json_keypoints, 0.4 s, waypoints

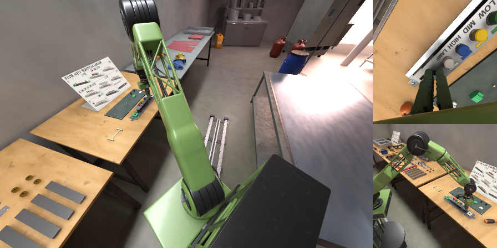R 893 -233 45, 0 0 -100, 5 100 0, 8. Base. Camera -1 141 676, 50 -46 -74, -68 -74 0
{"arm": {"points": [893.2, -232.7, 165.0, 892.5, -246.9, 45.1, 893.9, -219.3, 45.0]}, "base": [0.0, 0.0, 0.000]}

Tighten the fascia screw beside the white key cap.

{"arm": {"points": [892.9, -232.5, 165.1, 899.8, -252.9, 45.2, 886.3, -212.7, 45.0]}, "base": [0.3, -0.6, -0.001]}
